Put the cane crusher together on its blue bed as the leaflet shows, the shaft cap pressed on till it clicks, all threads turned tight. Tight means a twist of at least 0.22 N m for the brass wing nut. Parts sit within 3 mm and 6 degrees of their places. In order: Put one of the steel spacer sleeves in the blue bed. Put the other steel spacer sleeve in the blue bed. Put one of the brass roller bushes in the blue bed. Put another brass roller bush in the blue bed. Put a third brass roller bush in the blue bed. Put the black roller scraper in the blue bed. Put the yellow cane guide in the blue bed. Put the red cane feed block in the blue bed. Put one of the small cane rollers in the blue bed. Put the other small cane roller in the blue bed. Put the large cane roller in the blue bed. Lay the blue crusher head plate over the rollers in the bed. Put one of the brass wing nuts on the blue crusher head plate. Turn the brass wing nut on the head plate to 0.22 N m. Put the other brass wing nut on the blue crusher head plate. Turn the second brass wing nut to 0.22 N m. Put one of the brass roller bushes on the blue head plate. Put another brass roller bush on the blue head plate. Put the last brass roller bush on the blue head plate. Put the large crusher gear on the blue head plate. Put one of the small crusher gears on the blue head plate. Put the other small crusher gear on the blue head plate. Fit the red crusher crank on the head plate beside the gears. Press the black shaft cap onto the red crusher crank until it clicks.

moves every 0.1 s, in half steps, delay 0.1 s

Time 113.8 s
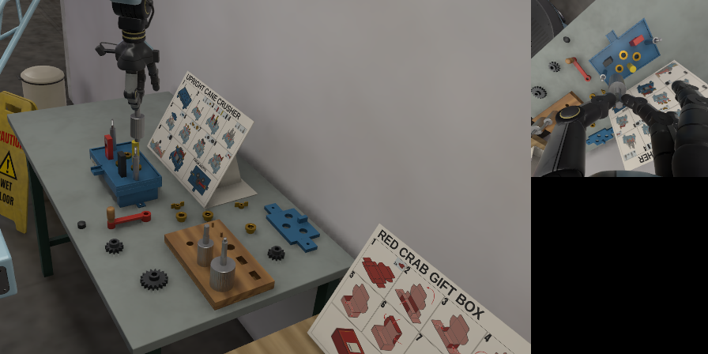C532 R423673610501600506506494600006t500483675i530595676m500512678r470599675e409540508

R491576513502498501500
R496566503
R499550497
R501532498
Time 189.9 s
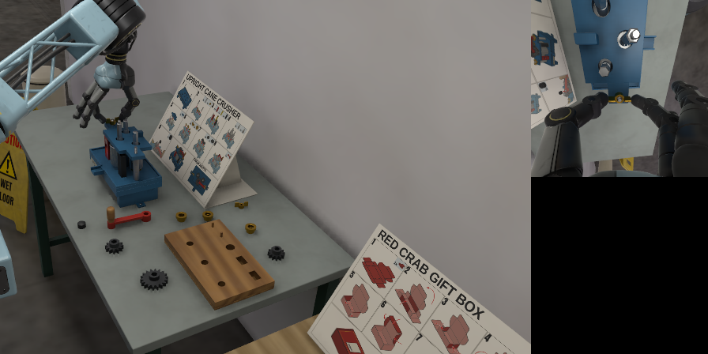C532 R400701638492600496413491452039t500469675i530595676m500530678r470599675e426592535

Rt500499500
Rt500499500m500500499
R500498500t500496500m500503500
R497496501t500496500m500503500
R487494511505500491500t500497500
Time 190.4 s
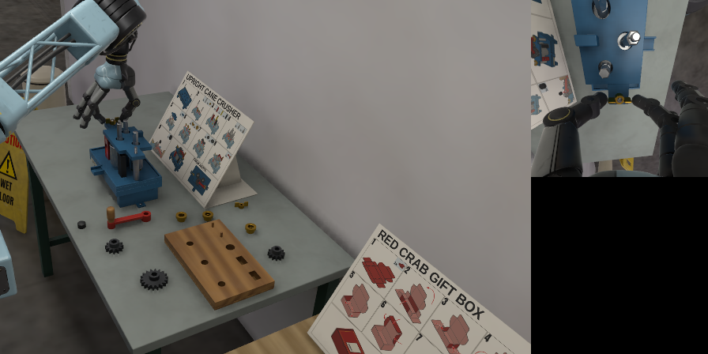C532 R400701638492600495413490452043t500466675i530595676m500533677r470599675e427591534

R475494520507500483500i500511494r500509494
R464496515506498485500t500499500i500520489r500514491
R470498500504494493500i500520489r500515490
R501500478501494498500i500515490r500516489
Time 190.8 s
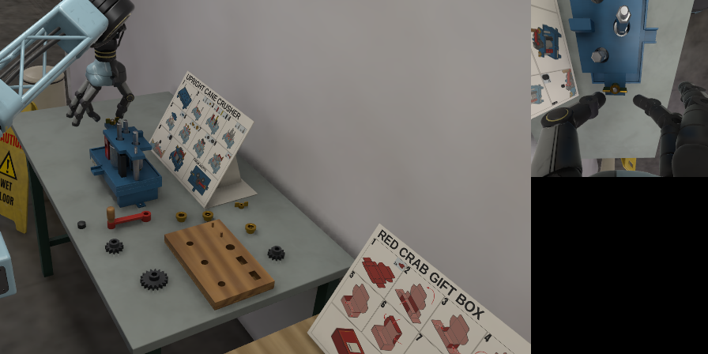C532 R395700641500600499413499451047t500464675i530608669m500534678r470609669e420589536

R526498462500494500500i500512491r500513490
R527498451500494500500i500509493
R511500447499492502500t500499501
R488500452499492502500r500503497
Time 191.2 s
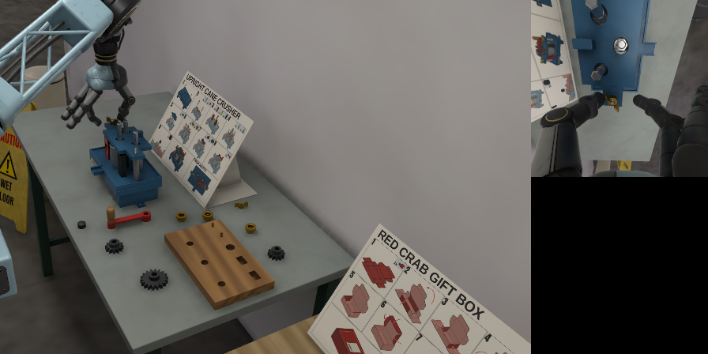C532 R398700633500600499416500446048t500463675i530623658m500534678r470622660e424583532

R471500461499494502500
R459498475500494500500
R452498492500492500500i500501499
R453500511499492502500t500503499
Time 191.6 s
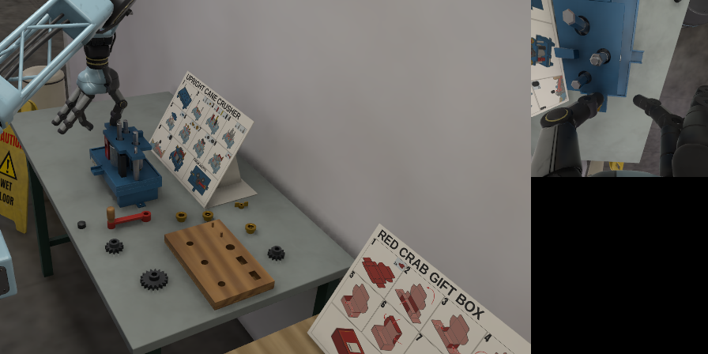C532 R392700626500600500418500442050t500461677i530623658m500534678r470621660e426578529

R462500527499494502500
R478500540500494500500t500503499
R493500546500492500500i500502498
R514500544500492500500t500501500e496540520
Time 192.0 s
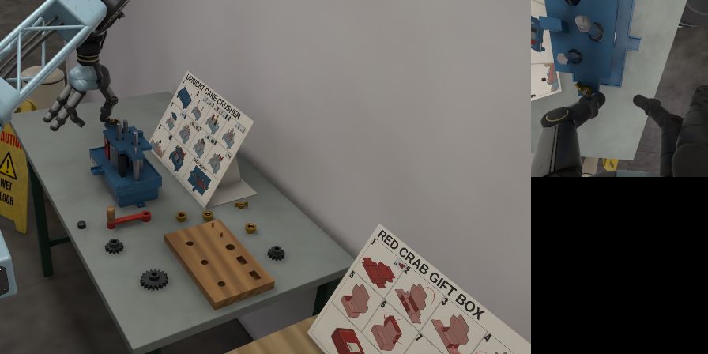C532 R386700632500600499421499438047t500464675i530623659m500534678r470621660e421581533

R533502536500492500500
R547502522500492500500t500498501
R552502506501494498500i500503497
R549500486503494499500t500496501
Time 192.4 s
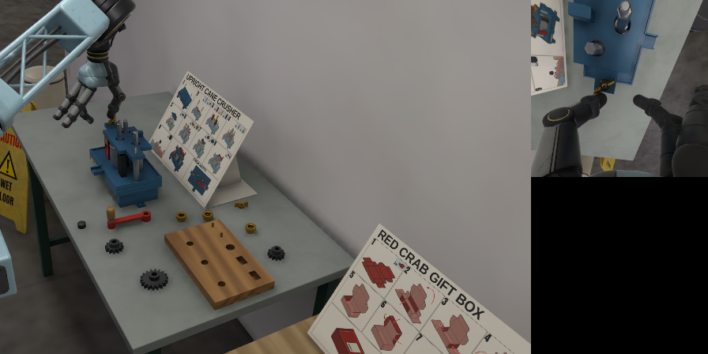C532 R392700639499600498425498434045t500466675i530622660m500534678r470621660e421588536

R541500468502494501500
R528498454500492500500t500497500
R510498449500494500500t500498500
R488498452500494500500
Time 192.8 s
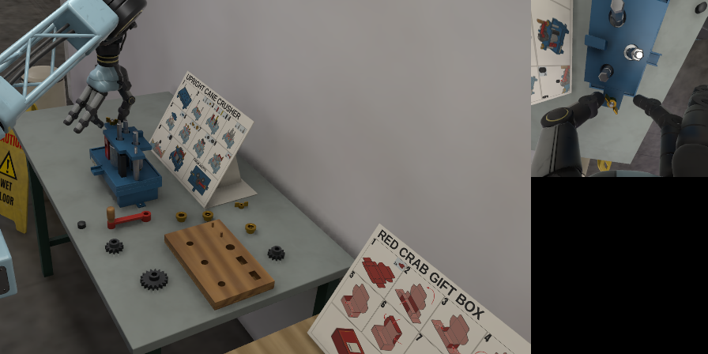C532 R400700632500600500428499430050t500461676i530622660m500534678r470621660e427584531

R470498459500494500500
R458500472497492501500
R453500490497492501500t500503500
R455500512499492502500t500503499
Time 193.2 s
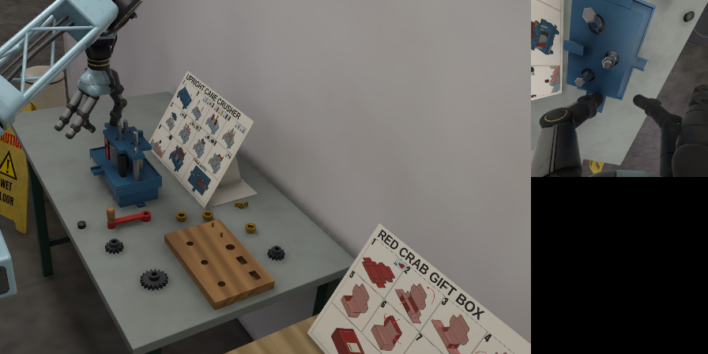C532 R394700625500600499432499427051t500460676i530622660m500534678r470621660e429578528

R460500526500494500500t500504499
R476498539500494500500e480530523
R493500546500492500500t500502500
R514502544500492500500
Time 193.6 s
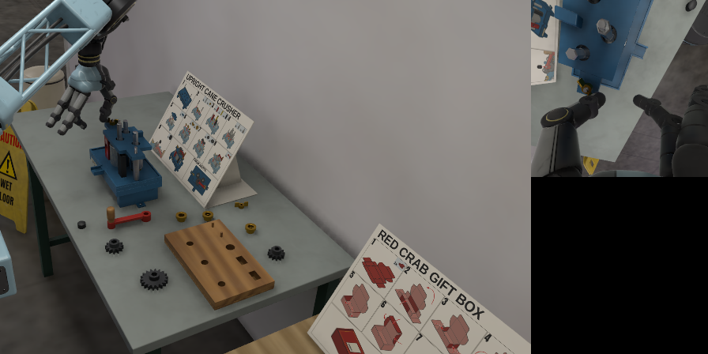C532 R387700631500600499435499424047t500464675i530622660m500534678r470621660e424581532

R532502538500492500500
R545500522502494501500t500498501
R551500507503494499500t500497501
R551500487501494498500t500496501
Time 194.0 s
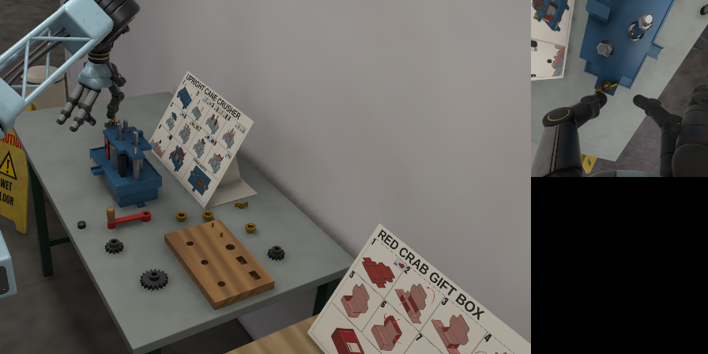C532 R393700637499600499439499421045t500466675i530622660m500534678r470621660e423588535

R543500471500492500500t500496501
R529500456500492500500t500496500
R514498450500494500500
R489498450500494500500
